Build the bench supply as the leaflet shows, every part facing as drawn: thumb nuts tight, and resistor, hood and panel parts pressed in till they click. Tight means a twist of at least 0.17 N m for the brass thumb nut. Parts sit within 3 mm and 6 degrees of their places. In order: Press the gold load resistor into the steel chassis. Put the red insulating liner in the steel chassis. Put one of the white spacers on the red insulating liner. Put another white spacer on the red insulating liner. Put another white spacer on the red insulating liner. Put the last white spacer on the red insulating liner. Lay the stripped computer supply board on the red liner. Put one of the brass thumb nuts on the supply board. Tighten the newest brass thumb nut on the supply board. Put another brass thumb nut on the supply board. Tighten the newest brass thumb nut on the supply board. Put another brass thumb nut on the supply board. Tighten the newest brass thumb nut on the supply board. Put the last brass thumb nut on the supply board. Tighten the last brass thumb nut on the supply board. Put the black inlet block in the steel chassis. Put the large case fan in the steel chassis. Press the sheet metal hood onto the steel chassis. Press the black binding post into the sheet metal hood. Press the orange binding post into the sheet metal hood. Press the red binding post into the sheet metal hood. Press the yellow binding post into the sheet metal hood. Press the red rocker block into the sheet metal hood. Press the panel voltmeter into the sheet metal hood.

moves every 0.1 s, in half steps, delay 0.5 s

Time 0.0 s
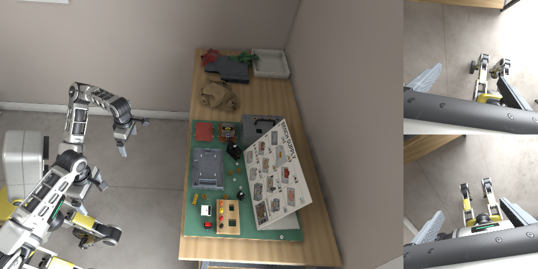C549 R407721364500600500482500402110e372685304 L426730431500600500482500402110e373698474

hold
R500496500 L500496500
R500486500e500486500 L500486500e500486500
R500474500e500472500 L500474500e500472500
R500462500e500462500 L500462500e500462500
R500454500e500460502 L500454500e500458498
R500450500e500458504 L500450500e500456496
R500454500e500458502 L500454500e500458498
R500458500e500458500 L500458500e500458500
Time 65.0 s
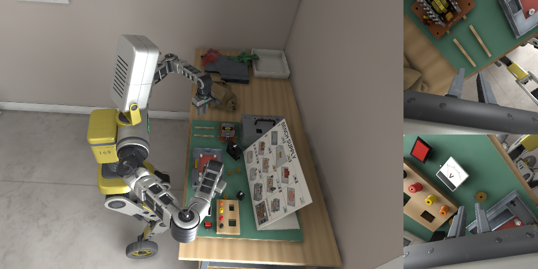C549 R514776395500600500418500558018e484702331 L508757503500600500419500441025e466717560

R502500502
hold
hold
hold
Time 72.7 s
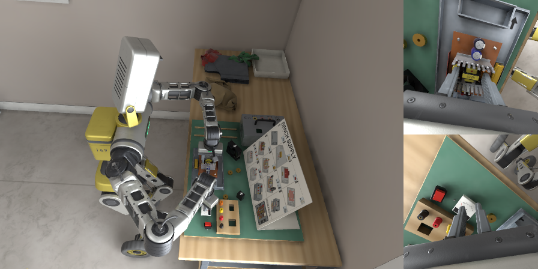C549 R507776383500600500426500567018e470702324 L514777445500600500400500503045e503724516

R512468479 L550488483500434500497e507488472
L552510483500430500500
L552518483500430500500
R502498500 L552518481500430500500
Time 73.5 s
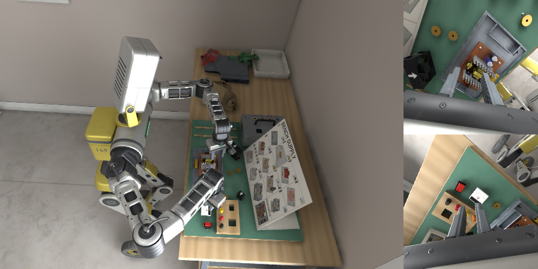C549 R512757376500600500426500567018e464697322 L526763440500600500413500451042e506716508

L531566489500460498500e496526478
L515552493498480498500e499518486
L504532498
hold
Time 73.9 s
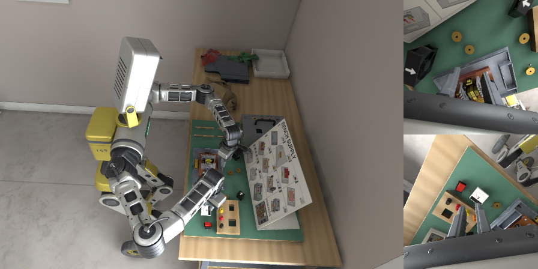C549 R512757376500600500426500567018e465697322 L537768437500600500449500414042e506720500

hold
hold
L500510500
L500520500
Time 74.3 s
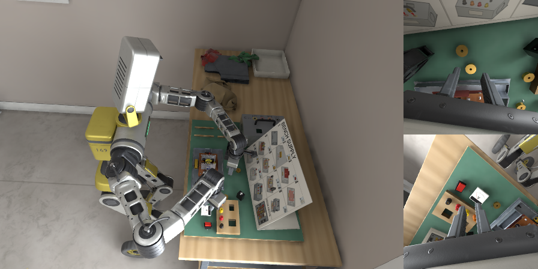C549 R512757376500600500426500567018e465697322 L542780435500600500472500404042e506724497

L498524500
L500520500
L500512500
L500504500500500500460
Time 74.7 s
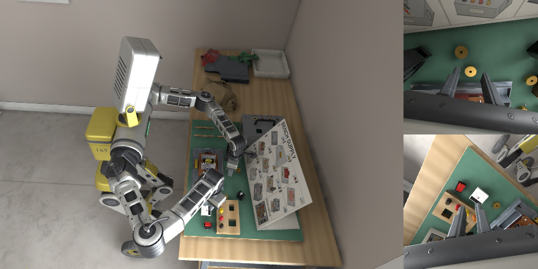C549 R512757376500600500426500567018e465697322 L542782435500600500471500404042e506725497

L500500500500500500460
L500500500502500500477
hold
L500496500500500500500
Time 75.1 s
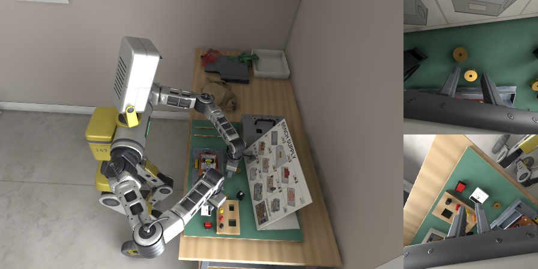C549 R512757376500600500426500567018e465697322 L542786435500600500471500404042e505727497

L500486502
L498468504500502500500
L491442509500512500500
L484420519500524500500
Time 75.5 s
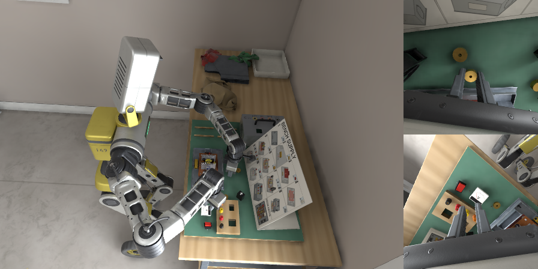C549 R512757376500600500426500567018e465697322 L542786435500600501471501404022e505727496

L475416536500542500500
L463426549500558502500e499462558
L457444554500564502500e494466564
L457460554500566502500e488482565
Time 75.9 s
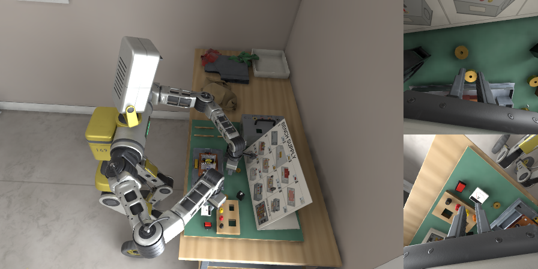C549 R512757376500600500426500567018e465697322 L541779436500600500468500405022e506724498

L457478554502566502500e486492559
L459496552502564500500
L466526545500554500500
L475546534500540502500
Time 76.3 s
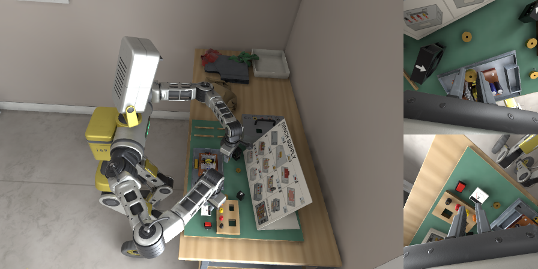C549 R512757376500600500426500567018e465697322 L534763445500600500435500424022e505716511

L486564519502522502500
L495566508500510500500
L498556502
L498538502
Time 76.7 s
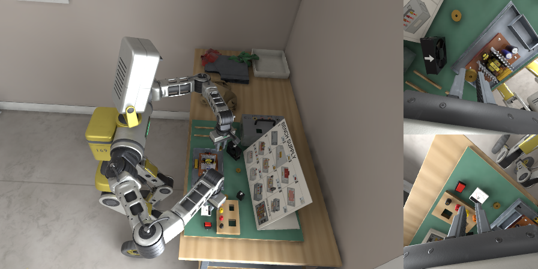C549 R512757376500600500426500567018e465697322 L526762456501600500408501461022e502716523

L500520500
hold
hold
hold
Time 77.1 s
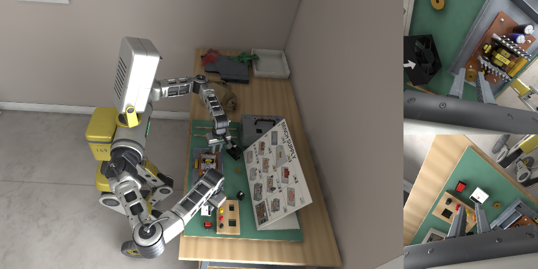C549 R512757376500600500426500567018e465697322 L524775458500600500404500471022e500723526

L500500500
L500502500
L500506500
L500508500
L500508500
L500508500
L500508500
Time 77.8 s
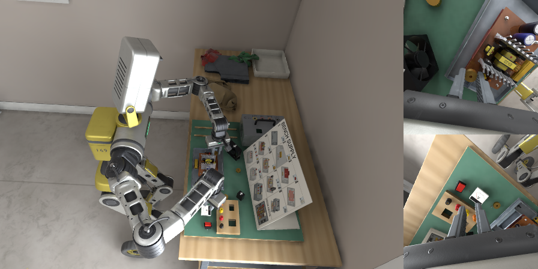C549 R512757376500600500426500567018e465697322 L524778458500600500404500471022e500724526

L500508500
L500506500
L500500500
hold
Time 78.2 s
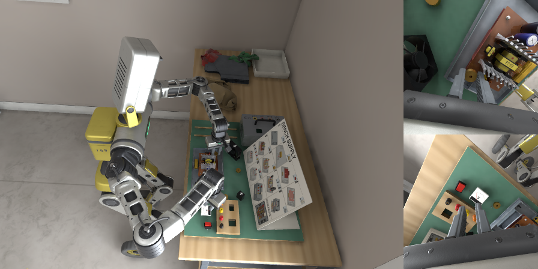C549 R512757376500600500426500567018e465697322 L524780458500600500404500471022e499725526

hold
hold
hold
hold
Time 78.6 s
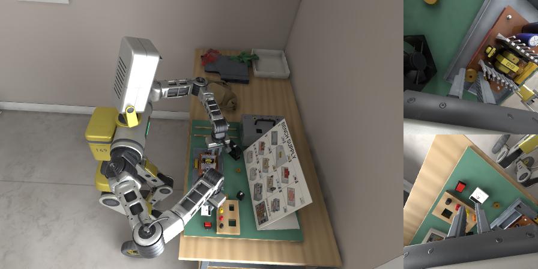C549 R512757376500600500426500567018e465697322 L524780458500600500404500471022e499726526

L500500500500542500504
L500500500500582500500
L500500500500598500500
L500500500500600500500
L500500500500600500500
L500500500500600500500e502486500
L500500500500600500500
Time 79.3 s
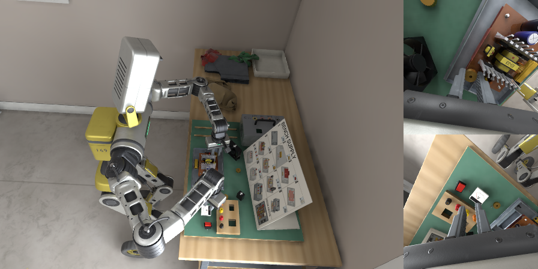C549 R512757376500600500426500567018e465697322 L524780458500600500400500492022e499725526

L500500500500584500510
L502500500500508500506
L502500500500428500500
L500500500500388500500
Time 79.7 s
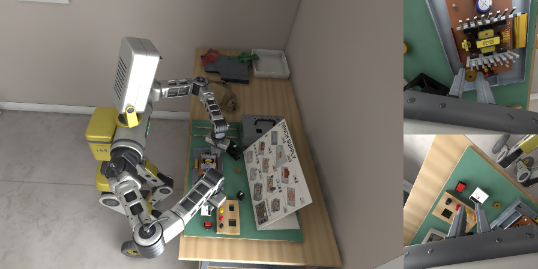C549 R512757376500600500426500567018e465697322 L524780458500600500420500561022e500724526

L498500500500380500500e500504498
L500500500500380500500
L500500500500380500500
L500500500500380500500
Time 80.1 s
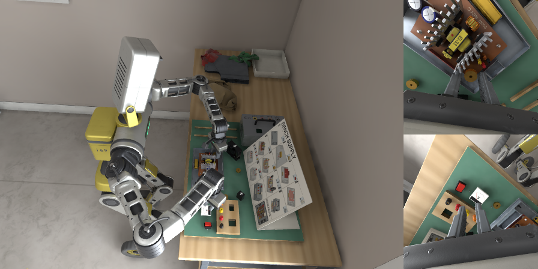C549 R512757376500600500426500567018e465697322 L524780458500600500441500581028e500724526

L500500500502396500489
L500500500502478500500
L500500500500568500500e502486502
L500500500500612500500
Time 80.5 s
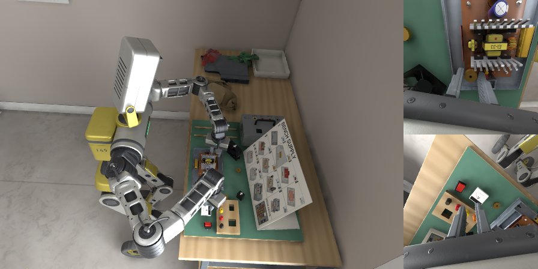C549 R512757376500600500426500567018e465697322 L524780458500600500400500506028e499725526

L500500500500620500500
L500500500500620500495
L500500500500620500500
L500500500500620502500
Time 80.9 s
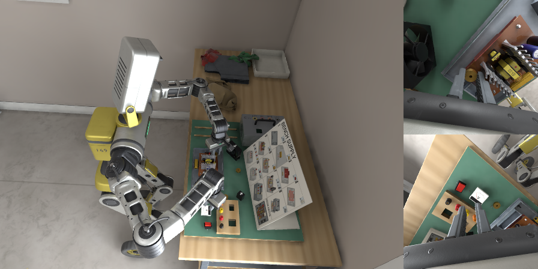C549 R512757376500600500426500567018e465697322 L524780458500600501406500466022e500726526

L500500500500604502510e502486500
L502500500500522500507
L502500500500432500500
L500500500500388500500
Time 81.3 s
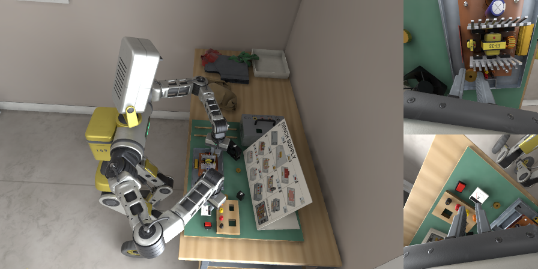C549 R512757376500600500426500567018e465697322 L524780458500600500414500551021e500724526

L500500500500380500500
L498502500500380500500
L500500500500380500500e500504498
L500500500500380500500
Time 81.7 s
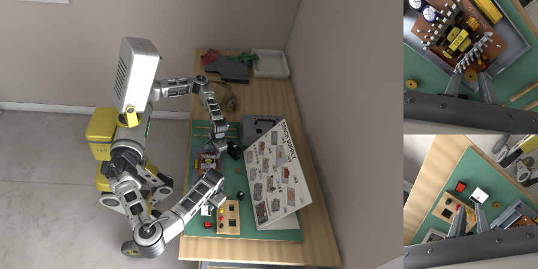C549 R512757376500600500426500567018e465697322 L524780458500600500441500581028e500723526

L500500500500396500489
L498500500500478500500
L500500500500568500500
L500500500500612500500
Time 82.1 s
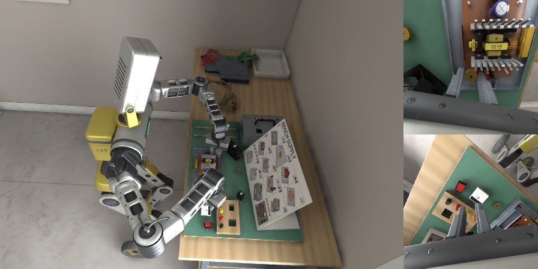C549 R512757376500600500426500567018e465697322 L524781458500600500400500506028e500725526

L500500500500620500495e502486500
L500500500500620500500
L500500500500620500500
L500500500500622500500
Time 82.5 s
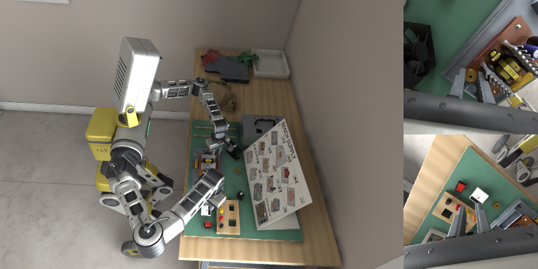C549 R512757376500600500426500567018e465698322 L524780458500600500406500466022e499726526

L500500500500606500510
L500500500500522500507e502490498
L500500500500432500500
L500500500500388500500
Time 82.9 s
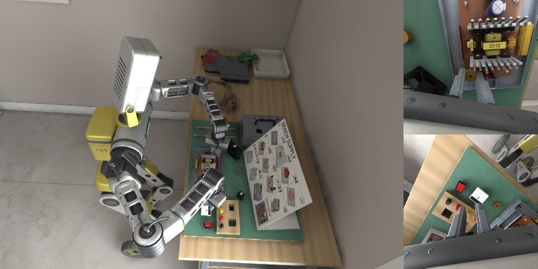C549 R512757376500600500426500567018e465697322 L524781458500600500414500551021e500724526

L500500500500380500500
L500500500500378500500
L500500500500378500500
L500500500500380500500e500506496
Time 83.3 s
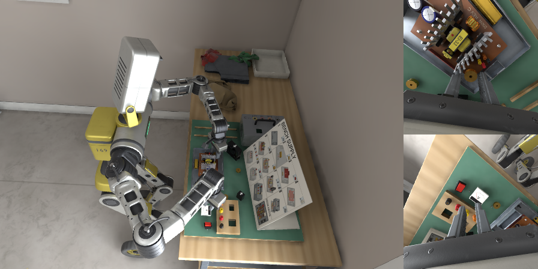C549 R512757376500600500426500567018e465697322 L524781458500600500441500581028e500723526

L500500500502396500489
L502500500500478500500
L500500500500568500500
L500500500500612500500
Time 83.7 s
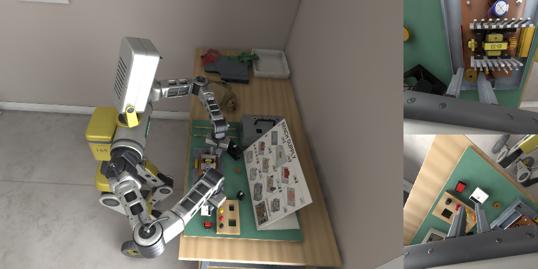C549 R512757376500600500426500567018e465697322 L524780458500600500400500505028e499726526

L500500500500620500494e502488500
L500500500500622500500
L500500500500622500500
L500500500500620500500
